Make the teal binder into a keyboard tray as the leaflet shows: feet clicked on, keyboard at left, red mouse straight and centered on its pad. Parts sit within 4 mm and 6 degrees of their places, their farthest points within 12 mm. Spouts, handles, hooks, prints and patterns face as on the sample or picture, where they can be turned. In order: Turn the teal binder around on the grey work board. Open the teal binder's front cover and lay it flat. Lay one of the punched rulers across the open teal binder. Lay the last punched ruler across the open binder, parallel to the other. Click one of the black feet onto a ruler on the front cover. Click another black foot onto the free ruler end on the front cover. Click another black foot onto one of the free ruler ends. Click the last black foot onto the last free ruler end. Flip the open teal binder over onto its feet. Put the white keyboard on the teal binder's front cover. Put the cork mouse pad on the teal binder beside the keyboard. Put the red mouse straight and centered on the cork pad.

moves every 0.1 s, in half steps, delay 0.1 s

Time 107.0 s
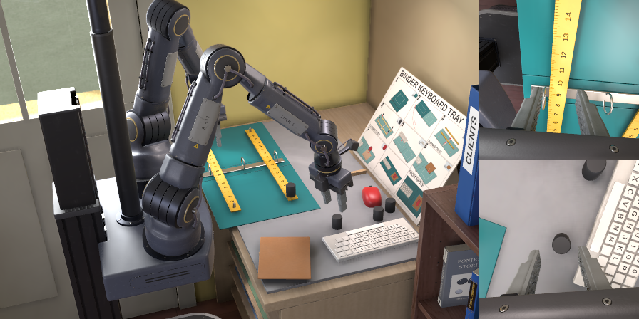C531 R554760616515598513565500424044e486651606 L467760703506597477596500528039e449642669

hold
L498500499
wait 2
R500508500
R501520502
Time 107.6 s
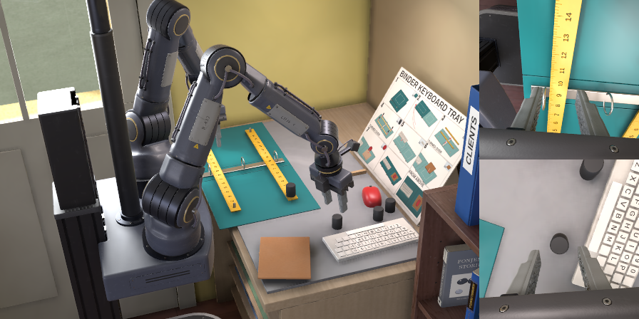C531 R554760616515598513565500424044e486651606 L467760703506597477596500528039e449642669

R503534503
R503544503501500498500
R501546502
R501540502
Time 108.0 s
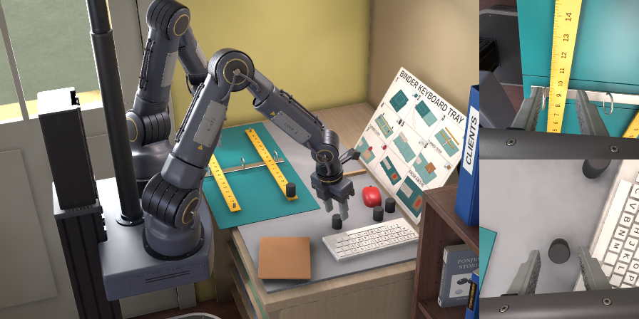C531 R555767617516598513565500424044e490654608 L467760703506597477596500528039e449642669

R502532501
R502524501
R500512500
hold
